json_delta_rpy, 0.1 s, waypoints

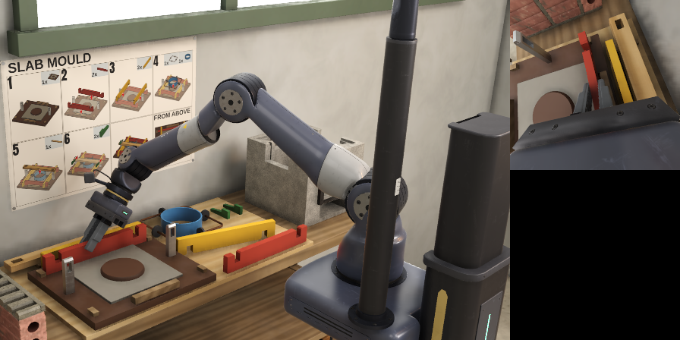R 614 358 70, 1 64 -77, 100 -2 -1, 14. Base. Camera -774 1233 879, 65 -67 -35, -71 -71 4

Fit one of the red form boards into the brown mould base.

{"arm": {"position": {"x": -0.2, "y": -0.2, "z": -1.3}, "rotation": {"roll": -0.1, "pitch": -0.5, "yaw": 0.0}, "grip": 0.29}, "base": {"forward": -0.5, "left": 0.3, "turn_left": 0.0}}
